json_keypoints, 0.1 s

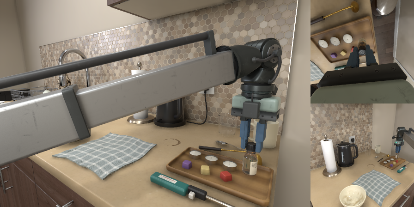R 1022 199 103, 0 0 -100, 64 -76 0, 23. Camera 724 -178 291, 14 97 -19, 99 -14 -2
{"arm": {"points": [1022.0, 198.6, 223.2, 1008.3, 215.0, 103.2, 1035.7, 182.5, 103.1]}}

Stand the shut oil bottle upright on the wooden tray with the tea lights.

{"arm": {"points": [1022.0, 198.6, 217.2, 1015.5, 206.4, 97.2, 1028.5, 191.0, 97.2]}}
